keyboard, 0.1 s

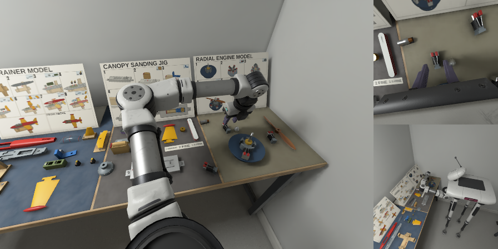R 198 424 481, -8 95 31, 96 -1 28, 37. Base. Head -11 43. Camera 496, 0 68 73, 100 0 0

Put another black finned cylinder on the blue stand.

> a1 f10 w3
